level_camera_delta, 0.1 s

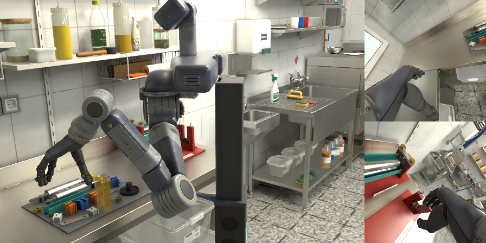R -62 540 2101, 14 99 -6, 41 0 91, 39, tips 15 20 124, 21 74 125, 4 74 125, -12 75 122, -28 77 109. L -317 405 946, 0 100 0, 98 0 -19, 96, tips 15 12 123, 21 -106 124, 4 -106 125, -13 -107 122, -28 -104 102. Base. Camera 768, -1 26 97, 100 3 0

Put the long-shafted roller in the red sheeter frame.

R460498462500490501499t500500500i500500500m500500500r500500500l500500500 L500500500500500500500
